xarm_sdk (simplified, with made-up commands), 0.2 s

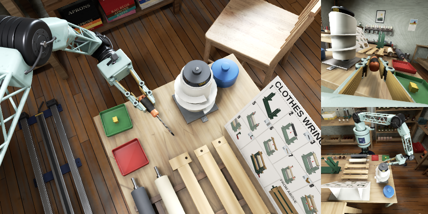R 668 408 63, 24 -97 -10, -97 -23 -2, 31. Camera 599 -61 1034, 10 40 -91, 90 -42 -8
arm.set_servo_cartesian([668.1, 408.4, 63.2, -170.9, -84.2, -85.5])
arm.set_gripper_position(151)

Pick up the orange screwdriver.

arm.set_servo_cartesian([669.8, 406.2, 111.6, -132.2, -75.9, -128.1])
arm.set_gripper_position(0)
